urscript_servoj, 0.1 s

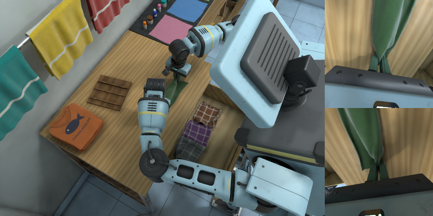R joints 109 31 -83 90 80 -91 -30, 555 -154 816, -1 0 -100, 100 -3 -1, 7. L joints 110 17 -84 83 79 -91 -27, 551 54 815, 1 -1 -100, -100 3 -1, 7. Torso joints 349. Base. Camera 263 494 1811, 24 -41 -88, -87 -48 -2
servoj([1.9091, 0.5444, -1.4446, 1.5696, 1.4020, -1.5918, -0.5268]) # right
rq_move(240) # right
servoj([1.9238, 0.3021, -1.4701, 1.4542, 1.3830, -1.5838, -0.4631]) # left
rq_move(239) # left
set_torso([0.349])
set_base([0.000, 0.000, 0.0000])

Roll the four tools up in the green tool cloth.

servoj([1.9064, 0.5463, -1.4450, 1.5709, 1.3999, -1.5899, -0.5267]) # right
rq_move(241) # right
servoj([1.9245, 0.3025, -1.4700, 1.4512, 1.3830, -1.5848, -0.4666]) # left
rq_move(242) # left
set_base([0.000, 0.000, -0.0001])
